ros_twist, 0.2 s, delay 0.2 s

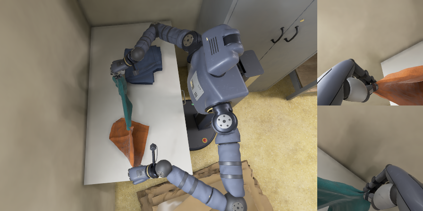R 520 -232 1060, 25 3 -97, 97 -7 24, 0, tips 16 38 124, 22 52 126, 5 51 126, -13 47 122, -27 49 109. L 525 324 1050, 25 -5 -97, -97 -1 -25, 0, tips 23 -44 123, 23 -56 127, 6 -43 121, -12 -47 122, -28 -49 109. Base. Camera 381 344 2025, -6 -33 -94, -97 24 -2

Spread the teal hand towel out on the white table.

right_twist: {linear: {x: 0.000, y: 0.000, z: 0.000}, angular: {x: 0.00, y: 0.00, z: 0.00}}
right_gripper: {position: 0.000}
right_thumb: {thumb_x: 0.000, thumb_y: 0.000, thumb_z: 0.000}
right_index: {index_x: 0.000, index_y: 0.000, index_z: 0.000}
right_middle: {middle_x: 0.000, middle_y: 0.000, middle_z: 0.000}
right_ring: {ring_x: 0.000, ring_y: 0.000, ring_z: 0.000}
right_little: {little_x: 0.000, little_y: 0.000, little_z: 0.000}
left_twist: {linear: {x: 0.000, y: 0.000, z: 0.000}, angular: {x: 0.00, y: 0.00, z: 0.00}}
left_gripper: {position: 0.000}
left_thumb: {thumb_x: 0.000, thumb_y: 0.000, thumb_z: 0.000}
left_index: {index_x: 0.000, index_y: 0.000, index_z: 0.000}
left_middle: {middle_x: 0.000, middle_y: 0.000, middle_z: 0.000}
left_ring: {ring_x: 0.000, ring_y: 0.000, ring_z: 0.000}
left_little: {little_x: 0.000, little_y: 0.000, little_z: 0.000}
cmd_vel: {linear: {x: 0.008, y: 0.000}, angular: {z: 0.00}}
